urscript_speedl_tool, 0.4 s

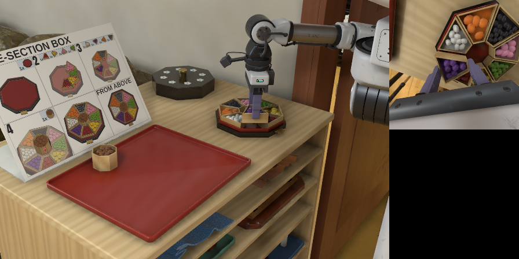R 171 561 1215, 0 100 1, -3 -1 100, 57. Base. Camera 630, 1 46 89, 100 -1 0

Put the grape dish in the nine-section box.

speedl(in_tool([0.001, 0.005, 0.023, 0.00, 0.00, 0.00]), a=5)
rq_move(132)
set_base([0.000, 0.000, 0.000])
